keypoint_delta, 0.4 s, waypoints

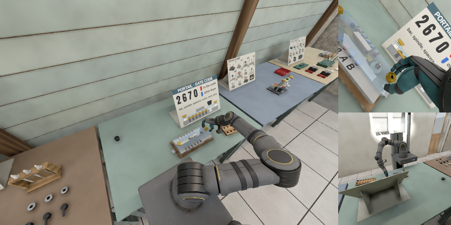R 262 686 481, 0 100 -3, -63 2 77, 36, tips 12 15 104, 20 63 105, 5 64 106. Base. Camera 762, 0 74 68, 100 0 0

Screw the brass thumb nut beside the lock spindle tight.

R501500498512501556482497449t500500500i499500500m500499500 B500500500
